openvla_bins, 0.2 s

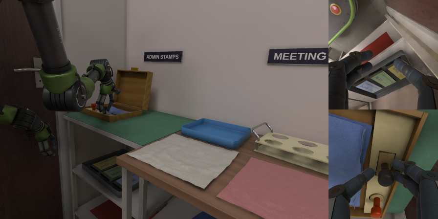R -318 -1 1001, -17 96 23, -37 16 -92, 30, tips 0 -24 145, 12 24 146, -12 23 146. L -569 210 946, 17 88 44, -16 -41 90, 36, tips 0 27 145, 12 -26 147, -12 -26 146. Camera 1052, 5 -98 -21

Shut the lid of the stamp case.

128 128 128 128 128 128 66 128 127 128 128 128 128 128 127 128 128 128 128 128 128 128 73 128 128 128 128 128 128 128 128 128
